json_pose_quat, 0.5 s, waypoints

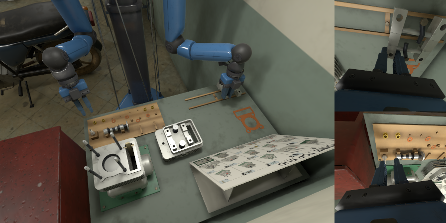R 367 -197 119, 39 16 -91, -38 92 0, 21. L 332 440 62, 13 -1 -99, -9 100 -2, 19. Base. Camera 803 72 714, -54 9 -84, 15 99 1
{"right": {"position": [0.367, -0.197, 0.119], "rotation": [0.211, -0.191, 0.958, 0.044], "gripper": 0.021}, "left": {"position": [0.332, 0.440, 0.062], "rotation": [0.067, -0.047, 0.997, -0.008], "gripper": 0.019}, "base": [0.000, 0.000, 0.000]}

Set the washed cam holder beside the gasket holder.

{"right": {"position": [0.367, -0.197, 0.118]}, "left": {"position": [0.315, 0.466, 0.027], "rotation": [0.071, -0.084, 0.994, 0.008], "gripper": 0.000}}
